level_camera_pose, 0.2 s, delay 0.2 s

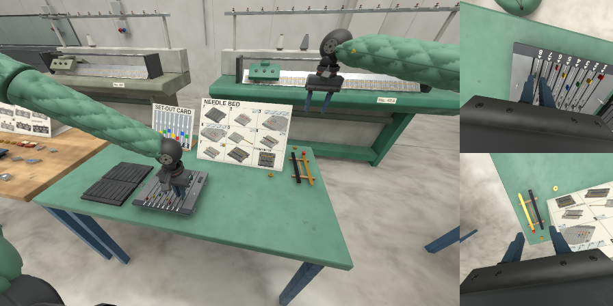R 337 243 611, 0 100 -1, -96 0 27, 51. L -197 513 408, 0 100 -1, -98 0 21, 12. Base. Head 12 37. Camera 589, 0 60 80, 100 0 0
R584561403500600499404500527051 L451628352500600499402500521012 B500500500 E500500

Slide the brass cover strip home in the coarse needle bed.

R587568407500600500434500575032 L437617359500600499400500498036
